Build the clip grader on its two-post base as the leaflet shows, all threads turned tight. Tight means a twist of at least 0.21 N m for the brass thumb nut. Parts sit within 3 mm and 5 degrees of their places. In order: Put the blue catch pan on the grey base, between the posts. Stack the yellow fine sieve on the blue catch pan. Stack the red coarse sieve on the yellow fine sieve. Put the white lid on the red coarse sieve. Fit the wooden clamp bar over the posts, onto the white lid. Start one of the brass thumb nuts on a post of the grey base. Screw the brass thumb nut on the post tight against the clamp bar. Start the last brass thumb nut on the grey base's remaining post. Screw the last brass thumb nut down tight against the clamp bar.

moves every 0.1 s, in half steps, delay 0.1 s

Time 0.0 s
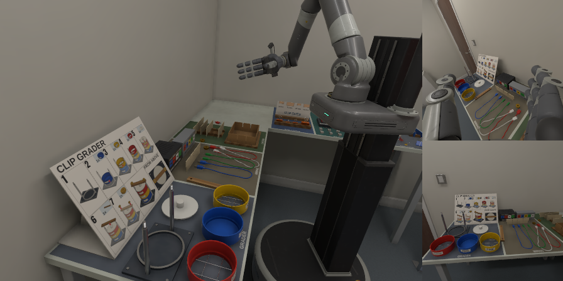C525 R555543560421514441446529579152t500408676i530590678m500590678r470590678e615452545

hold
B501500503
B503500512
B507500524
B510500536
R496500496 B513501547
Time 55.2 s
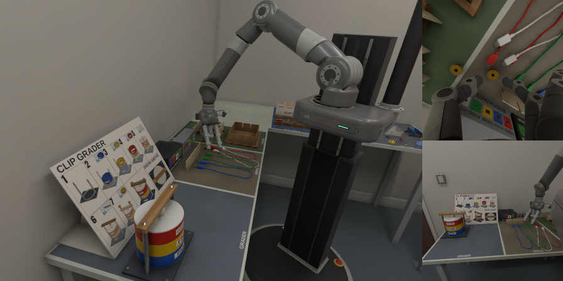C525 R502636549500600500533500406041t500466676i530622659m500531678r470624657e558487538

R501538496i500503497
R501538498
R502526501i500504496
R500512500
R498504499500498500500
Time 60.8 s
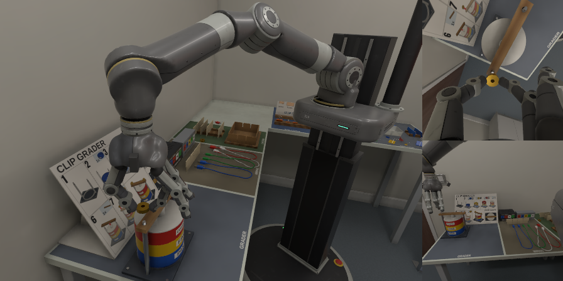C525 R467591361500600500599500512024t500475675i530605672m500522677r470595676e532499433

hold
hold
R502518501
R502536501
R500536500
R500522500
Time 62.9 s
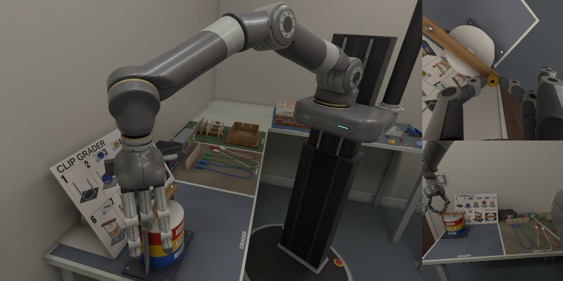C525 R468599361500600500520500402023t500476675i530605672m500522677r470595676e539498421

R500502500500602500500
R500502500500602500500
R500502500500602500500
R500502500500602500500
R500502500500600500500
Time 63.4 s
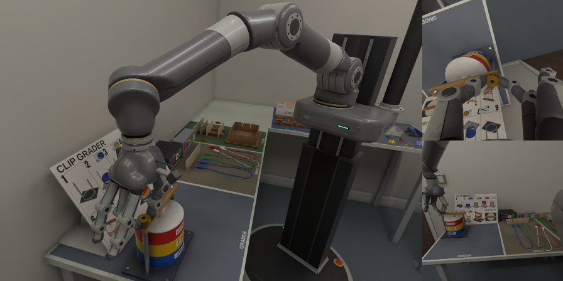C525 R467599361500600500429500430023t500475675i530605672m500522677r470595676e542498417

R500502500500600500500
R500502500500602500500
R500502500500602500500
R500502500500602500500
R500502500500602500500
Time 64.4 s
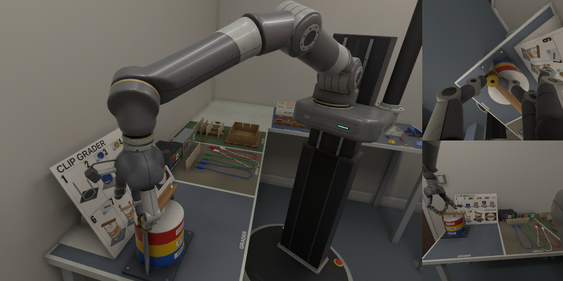C525 R468599361499600500464500593023t500475675i530605672m500522677r470595676e549499408

R500502500500602500500
R500502500500602500500
R500502500500604500500
R500502500500604500500
R500502500500590500500
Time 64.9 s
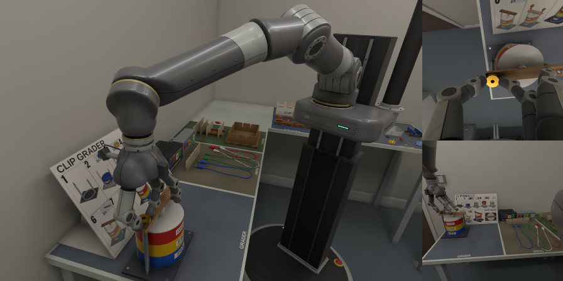C525 R468599361500600500559500581023t500475675i530605672m500522677r470595676e553503403

R500502500500570500500
R500502500500540500500
hold
hold
Rt500509497i500502499m500487496
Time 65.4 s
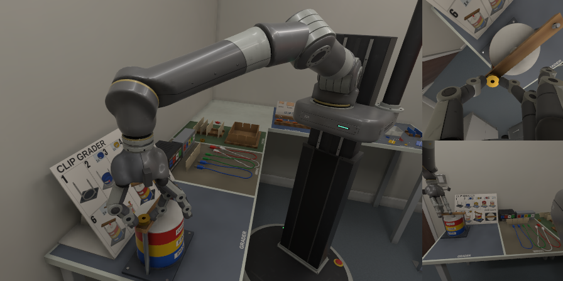C525 R468599361500600500588500548023t500475675i530605672m500522677r470595676e554504401

R500502500500496500500t500503499i500501500m500495499
R500502500500486500500t500499500m500501500
R500502500500474500500t500498500m500502500
R500502500500452500500t500497500m500503500
R500500500500430500500
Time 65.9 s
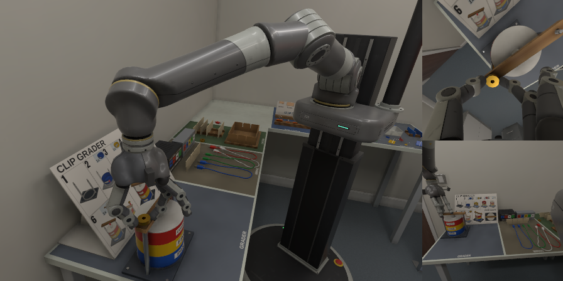C525 R468600361500600500575500566027t500473676i530605672m500524678r470595676e553503402

R500496500500414500500i500502499r500502499
R499496502500404500500t500499500i500508494m500501500r500512494
R500500500500398500500t500499500m500501500r500519489
R500500500500398500500t500499500i500509493m500501500r500518490
R500498500500398500500i500512490m500501500r500514491
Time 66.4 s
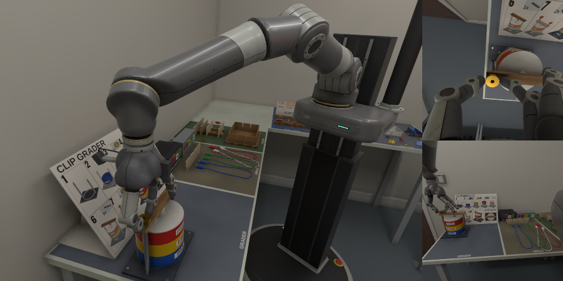C525 R468600361499600500502500600031t500472676i530611668m500526678r470608669e550500406

R500498500498398499500i500511491r500510493
R499500502498398499500i500509493r500508493
R499498502500400500500r500506495
R500498500500400500500
R500498500500398500500r500502498
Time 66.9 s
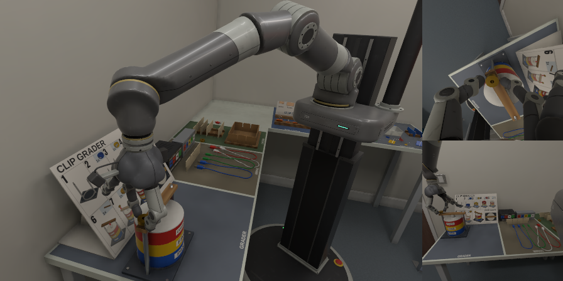C525 R467599361500600500412500548032t500471676i530625657m500527678r470624658e546498411

R500500500500398500500
R500500500500398500500
R501500498500398500500
R500498500500400500500
R500500500500400500500
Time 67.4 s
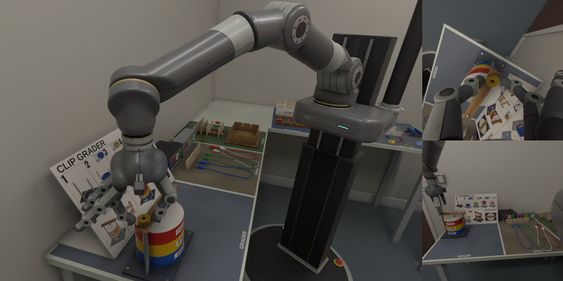C525 R468599361500600499412500453032t500471676i530625657m500527678r470624657e543497416

R499500502500398500500
R502500501500398500500
R502500501500398500500
R500500500500398500500
R500500500500400500500
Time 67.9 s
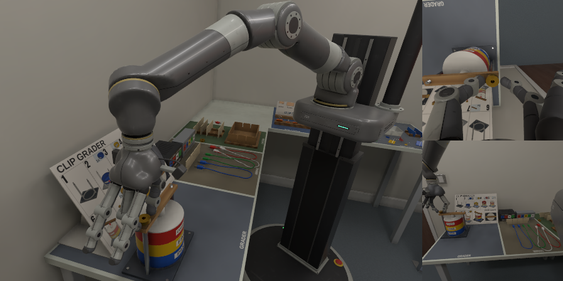C525 R468599361500600500482500402032t500471676i530625657m500527678r470624657e540498420

R500500500500400500500
R500500500500398500500
R500500500500398500500
R500500500502398501500
R500500500502400501500
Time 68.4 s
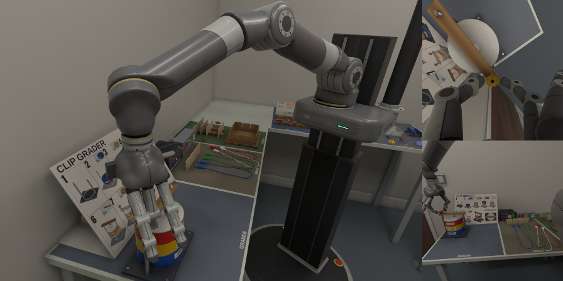C525 R467599361500600500573500431032t500471676i530625657m500527678r470624657e537499423

R500500500500402500500
R500500500500410500500
R500500500500424500500
R500500500500446500500
R500500500500476500500
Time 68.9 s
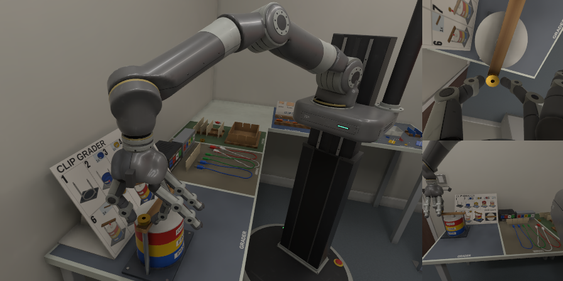C525 R468599361500600500599500512032t500471676i530625657m500527678r470624657e535499426

hold
hold
hold
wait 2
R503500499
hold
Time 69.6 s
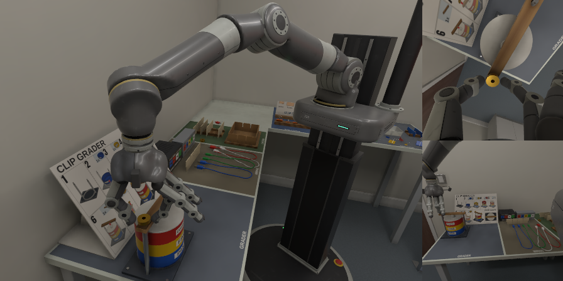C525 R468599361500600500599500514032t500471676i530625657m500527678r470624657e535499426

hold
hold
Rt500504500m500496500
R500500500500502500500
R500500500500506500500t500504500m500496500
R500500500500514500500t500499500m500496500
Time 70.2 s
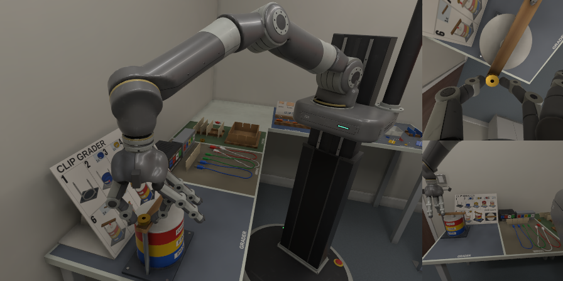C525 R468599361500600500599500512027t500473676i530625657m500524678r470624657e535499426

R500500500500530500500m500496500
R500500500500550500500t500503499m500496499r500499501
R500500500500576500500t500508498i500496503m500491497r500496504
R500500500500594500500t500511497i500492507m500487495r500493506e512496482
R500498500500600500500i500492506m500487495r500492506
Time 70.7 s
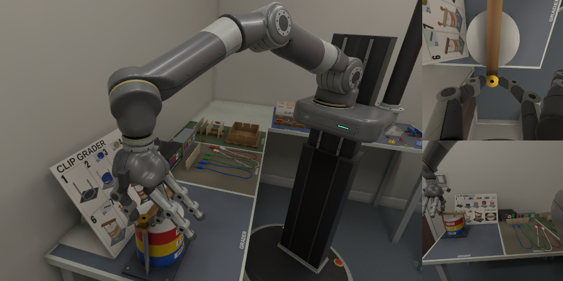C525 R468600361500600500589500455023t500475675i530621660m500521678r470621660e537499423

R500498500500600500500t500510497i500492506m500486495r500492506
R500498500500600500500i500492506r500492506
R500498500500602500500i500492505r500492505
R500500500500602500500i500492505r500492505
R502498501500600500500i500492505r500492505
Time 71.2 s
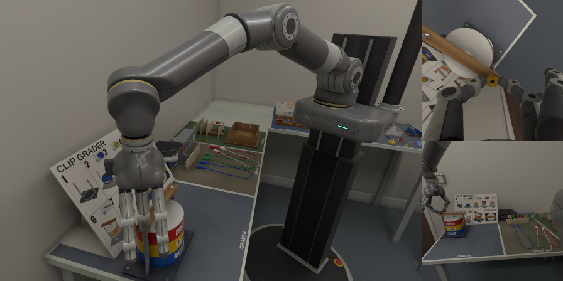C525 R468600361501600500511500401023t500475675i530608669m500521677r470609669e540498419

R502498501500600500500i500492505r500492505
R502500501500602500500i500492505r500492505
R503500499500602500500r500491504
R502500501500600500500
R502500501500600500500
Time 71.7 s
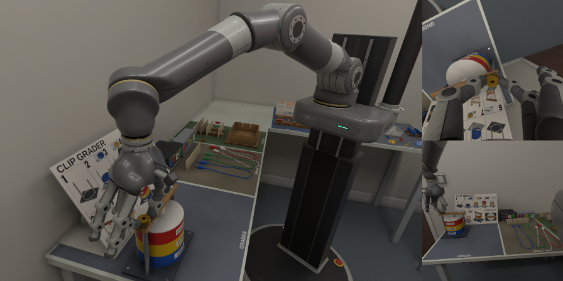C525 R467600361500600500423500436022t500475675i530599675m500521678r470596675e543498415

R503498499500602500500
R503500499500602500500
R501500498500602500500
R501498498500602500500
R501500498500600500500
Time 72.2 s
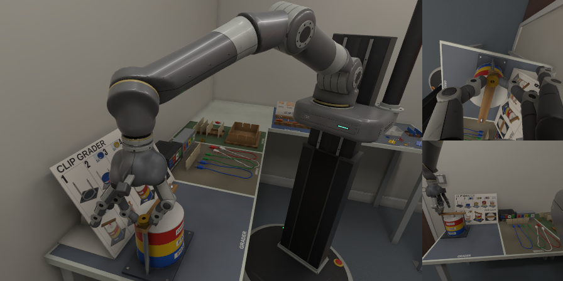C525 R467600361500600500404500529022t500476675i530598675m500522678r470595675e547499411

R501500498500600500500
R500498500500602500500
R501500498500602500500
R501500498500604500500
R501500498500606500500
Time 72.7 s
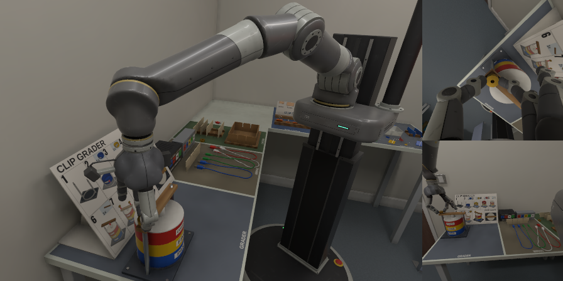C525 R468600361500600500472500596022t500476675i530598675m500522678r470595675e550501406

R501500498500606500500
R500500500502606501500
R500500500502606501500
R500500500500604500500
R500500500500588500500
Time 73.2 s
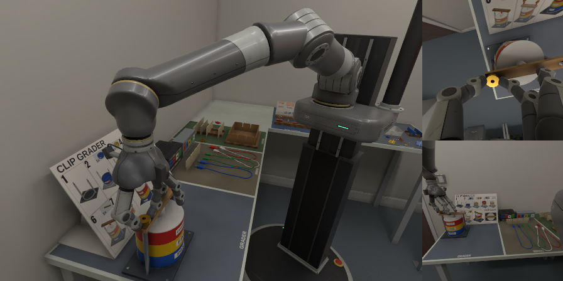C525 R468600361500600500568500573022t500476675i530598675m500522678r470595675e554504401

R500500500500566500500
R500498500500536500500
R500498500500512500500
hold
hold
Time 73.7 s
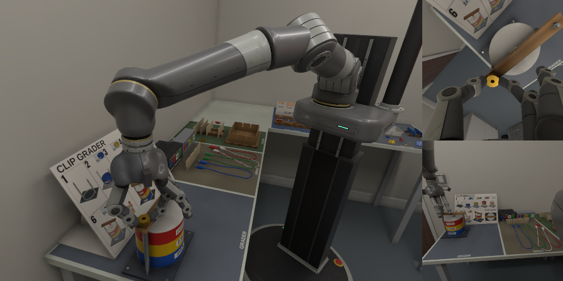C525 R468600361500600500588500548022t500476675i530598675m500522678r470595675e555506400

R501500498500498500500t500506498i500500499m500489496r500499501
R500500500500496500500t500502499i500500499m500496499r500500501
R500500500500486500500t500499500i500501500m500501500r500500499
R500500500500474500500t500498500i500501500m500502500r500500499
R502500501500454500500t500497500m500503500
R501500503500432500500t500497500r500501500
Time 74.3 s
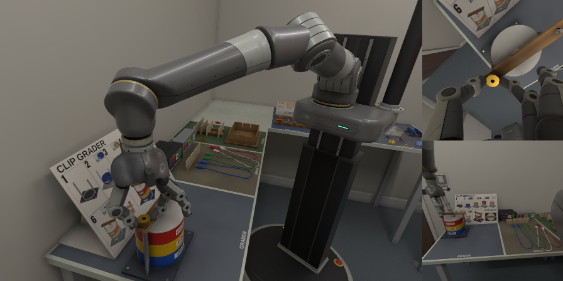C525 R468600361500600500579500561026t500474675i530599675m500524678r470595675e554505401

R499498502500414500500i500501499m500502500r500502499
R500498500500402500500t500498500
R501500498500398500500t500499500i500505498m500501500r500505498
R500500500500398500500i500514491m500501500r500512494
R500500500498398499500i500515490r500520489
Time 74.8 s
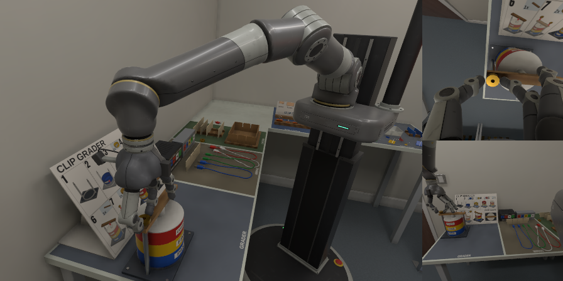C525 R468600361500600501502499600032t500471676i530603673m500526678r470599674e551501405

R499498502498398499500i500511492m500501500r500516490
R499498502500400500500i500513490r500513491
R500500500500400500500i500510492r500510492
R501500498500398500500
R500498500500398500500i500504497r500505496
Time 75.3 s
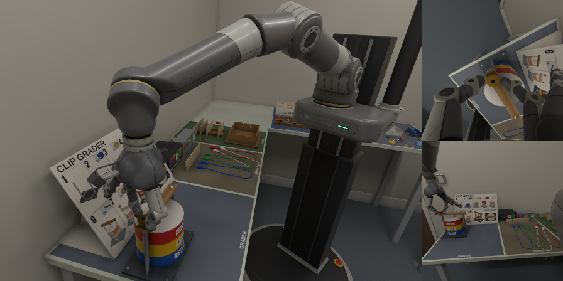C525 R468600361500600500417500556033t500471676i530622659m500527678r470621660e548499410

R500498500500398500500i500502498
R499500502500400500500
R500500500498400499500
R500500500498398499500
R500500500500398500500
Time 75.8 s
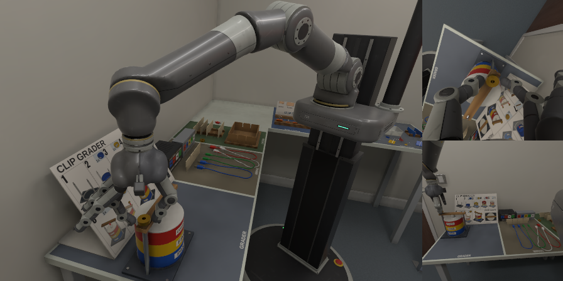C525 R468599361500600499408500462033t500471676i530624657m500527678r470625657e544497415

R500500500500398500500
R500500500500400500500
R500500500500400500500
R502500501502398501500
R502500501500398500500
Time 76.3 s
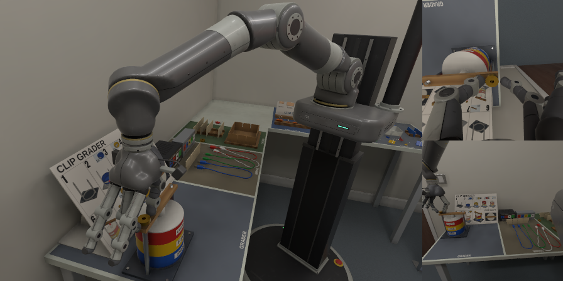C525 R468599361500600500482500402033t500471676i530624657m500527678r470625657e541498419

R500500500500400500500
R500500500500398500500
R500500500500398500500
R500500500500400500500
R500500500500400500500
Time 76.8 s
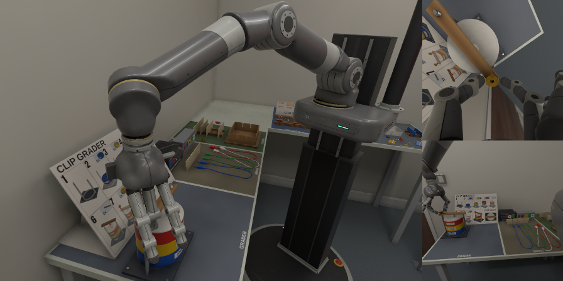C525 R468599361500600500573500431033t500471676i530624657m500527678r470625657e538499423

R500500500500398500500
R500500500500408500500
R499500502500424500500
R500498500500448500500
hold
